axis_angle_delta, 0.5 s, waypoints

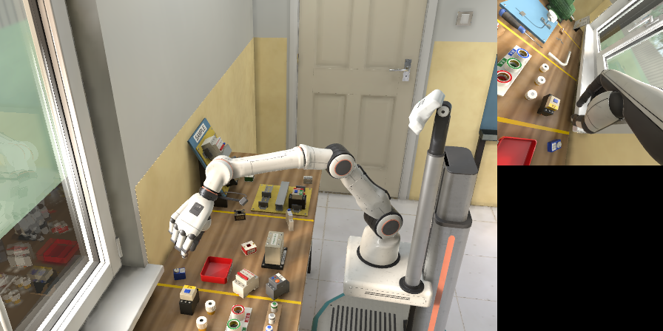R 698 416 210, 30 -3 -95, 23 97 5, 9, tips 21 45 176, 22 89 178, 9 62 105, -14 57 94, -30 56 85. Camera 184 1550 1215, 22 -84 -49, -97 -24 -3

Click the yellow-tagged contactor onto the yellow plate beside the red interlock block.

position: 0.0 0.0 0.0; rotation: -0.89 -0.20 0.40 0.2; gripper: 0.0; thumb: 0.0 0.8 0.0; index: 0.1 -0.8 0.0; middle: 0.0 0.0 0.0; ring: 0.0 0.0 0.0; little: 0.0 0.0 0.0
